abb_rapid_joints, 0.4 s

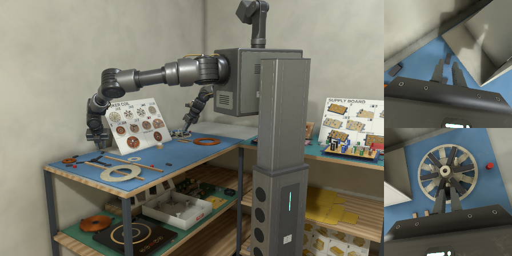R joints 83 -5 -121 40 -34 0 -57, 763 -17 904, 51 21 -83, 39 -92 0, 13. L joints 80 61 -115 62 -23 18 -99, 626 569 891, 52 -23 -83, -40 -92 0, 21. Torso joints 809. Base. Camera -993 915 1312, 85 -48 -20, -49 -87 -1
T_ROB_R: MoveAbsJ [82.6,-4.7,-121.1,40.4,-34.3,-0.4,-57.2], vmax, fine, tool0;
T_ROB_R: g_MoveTo 13.0;
T_ROB_L: MoveAbsJ [79.6,60.7,-114.7,62.4,-23.0,18.5,-99.0], vmax, fine, tool0;
T_ROB_L: g_MoveTo 21.0;
Set_torso [809.1];
Set_base [0.0,0.0,0.0];

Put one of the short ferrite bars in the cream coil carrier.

T_ROB_R: MoveAbsJ [79.7,-5.8,-122.1,36.5,-32.4,0.4,-58.5], vmax, fine, tool0;
T_ROB_R: g_MoveTo 8.0;
T_ROB_L: MoveAbsJ [77.0,56.0,-114.5,56.0,-21.6,20.8,-99.1], vmax, fine, tool0;
